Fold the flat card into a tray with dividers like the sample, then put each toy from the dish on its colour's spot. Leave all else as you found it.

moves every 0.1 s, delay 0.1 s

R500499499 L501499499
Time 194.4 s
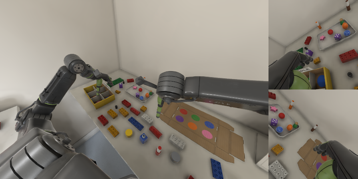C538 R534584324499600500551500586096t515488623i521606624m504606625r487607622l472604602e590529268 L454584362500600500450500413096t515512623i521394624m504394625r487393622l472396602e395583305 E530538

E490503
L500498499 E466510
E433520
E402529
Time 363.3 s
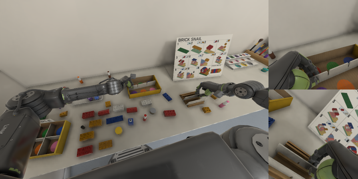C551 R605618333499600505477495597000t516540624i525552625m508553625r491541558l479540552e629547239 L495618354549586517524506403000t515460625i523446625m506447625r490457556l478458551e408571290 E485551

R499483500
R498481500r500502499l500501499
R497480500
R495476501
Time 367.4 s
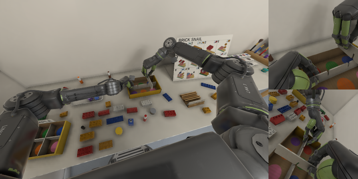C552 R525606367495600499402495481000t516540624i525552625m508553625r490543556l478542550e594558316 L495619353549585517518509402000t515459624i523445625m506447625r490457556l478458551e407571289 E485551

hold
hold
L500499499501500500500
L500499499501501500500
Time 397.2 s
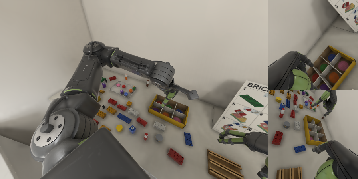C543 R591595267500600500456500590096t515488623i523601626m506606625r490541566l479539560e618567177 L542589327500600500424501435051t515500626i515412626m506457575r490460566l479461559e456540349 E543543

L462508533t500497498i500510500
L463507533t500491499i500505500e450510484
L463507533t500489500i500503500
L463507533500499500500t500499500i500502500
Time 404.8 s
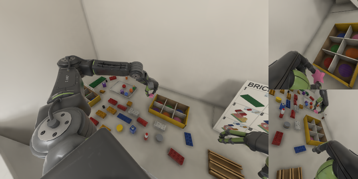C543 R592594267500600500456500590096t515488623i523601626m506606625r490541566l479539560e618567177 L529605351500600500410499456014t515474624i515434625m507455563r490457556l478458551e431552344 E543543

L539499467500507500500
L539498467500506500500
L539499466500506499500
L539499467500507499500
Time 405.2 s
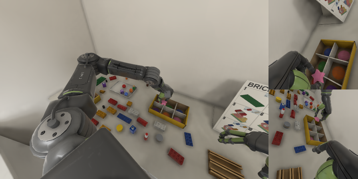C543 R592594267500600500456500590096t515488623i523601626m506606625r490541566l479539560e618567177 L546605337500600500406499465014t515474624i515434625m507455563r490457556l478458551e450551349 E543543

L537501469500507500500e547500501
L533505472500506500500e543499498
L522512480500505499500e528506498
L511517489500503499500e514512498
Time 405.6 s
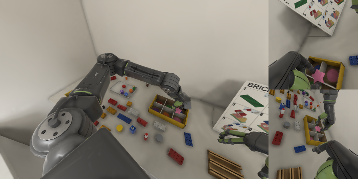C543 R591594267500600500456500590096t515488623i523601626m506606625r490541566l479539560e618567177 L563606323500600500403499474014t515474624i515434625m507455563r490457556l478458551e470551350 E543543

L504511496e507506499
Le503503499
hold
L498499500
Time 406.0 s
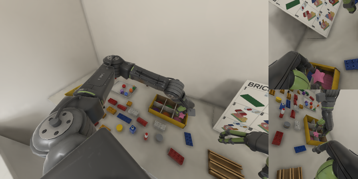C543 R591594267500600500456500590096t515488623i523601626m506606625r490541566l479539560e618567177 L566611320500600500403500477014t515474624i515434625m507455563r490457556l478458551e474554349 E543543

L499501500
L499510499
L500519498
L500525499
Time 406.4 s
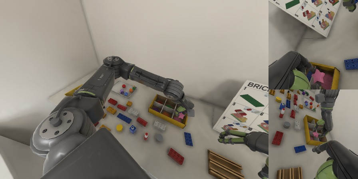C543 R591594267500600500456500590096t515488623i523601626m506606625r490541566l479539560e618567177 L566613320500600500403500477014t515474624i515434625m507455563r490457556l478458551e474555349 E543543

L499526499
L498521499
L499514500
L499507500
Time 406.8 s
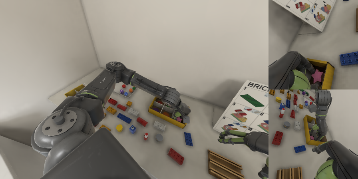C543 R591594267500600500456500590096t515488623i523601626m506606625r490541566l479539560e618567177 L566624320500600500403500477014t515474624i515434625m507455563r490457556l478458551e475562349 E543543

L499502500
hold
hold
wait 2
L497499501
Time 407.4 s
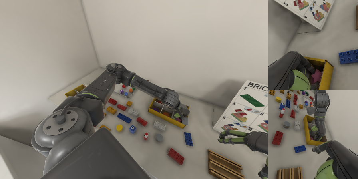C543 R591594267500600500456500590096t515488623i523601626m506606625r490541566l479539560e618567177 L566626320500600500403500477014t515474624i515434625m507455563r490457556l478458551e475563349 E543543

hold
hold
hold
hold
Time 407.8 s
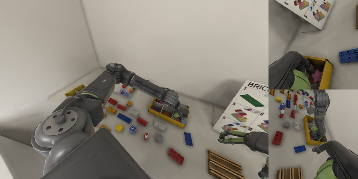C543 R591594267500600500456500590096t515488623i523601626m506606625r490541566l479539560e618567177 L566626320500600500403500477014t515474624i515434625m507455563r490457556l478458551e474563349 E543543

L499500499
L499501499
L499501500
L499501500
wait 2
L499500500t501494499i501506499
Lt500499500i500500501
L499497500t500502500i500498500
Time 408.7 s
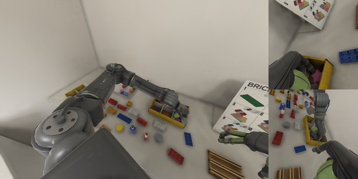C543 R592594267500600500456500590096t515488623i523601626m506606625r490541566l479539560e618567177 L566626320500600500403500477015t515474624i515433626m507455563r490457556l478458551e474563349 E543543

L499494500t500503500i500497500
L499488500t500503500i500498499e500491501
L499482499e501487501
L499477499i500499500m500501505r500500503l501502502
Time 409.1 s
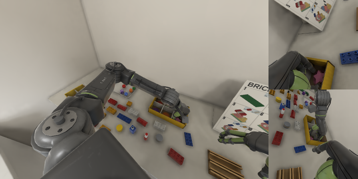C543 R591594267500600500456500590096t515488623i523601626m506606625r490541566l479539560e618567177 L566623320500600500403500477019t515477625i515430626m507455563r490457556l478458551e474562349 E543543

L498475501i500499500m500501506r500501504l500501503
L494473505m500500506r500502507l501502506
L488474511t500501500i500499500m500500506r500501504
L478479522i500499500m500500505r500500504l500501502
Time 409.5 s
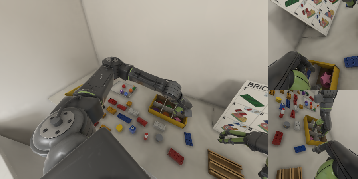C543 R591594267500600500456500590096t515488623i523601626m506606625r490541566l479539560e618567177 L564612322500600500403500477020t515478625i515429625m507456569r490459561l478460555e472556350 E543543

L469484531m500501504r500500502l500500502
L464491537r500500502e455493498
L462497538r500500502e453496496
Re500497501 L462499538l500500502e456499493
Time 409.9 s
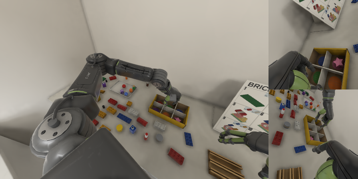C543 R591594267500600500456500590096t515488623i523601626m506606625r490541566l479539560e618567177 L551606336500600500403500477021t515478625i515428626m507457574r490459564l478461558e456552350 E543543

L463499538r500501501
L463500538r500501501
L463499538l501500500
L463499538
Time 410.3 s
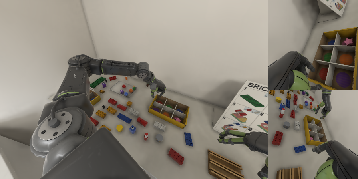C543 R592595267500600500456500590096t515488623i523601626m506606625r490541566l479539560e618567176 L535607353501600499403500477021t515478625i515428626m507457574r490460566l478461560e437552346 E543543

L463499538
L463499538
L463499538
L462499538
